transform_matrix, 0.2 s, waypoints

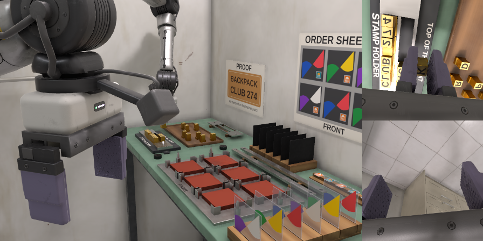R 410 -485 1170, 0 0 -100, 0 -100 0, 94. L 66 508 977, -23 26 -94, 74 67 1, 16. Base. Camera 626 -766 1326, -34 91 -25, 94 35 -2
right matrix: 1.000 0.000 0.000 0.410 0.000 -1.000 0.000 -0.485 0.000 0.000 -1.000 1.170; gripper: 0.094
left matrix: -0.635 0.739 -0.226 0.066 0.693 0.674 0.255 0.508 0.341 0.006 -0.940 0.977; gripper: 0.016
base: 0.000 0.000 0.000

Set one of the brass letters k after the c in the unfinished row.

left matrix: -0.641 0.733 -0.227 0.051 0.688 0.680 0.254 0.485 0.340 0.006 -0.940 0.963; gripper: 0.000
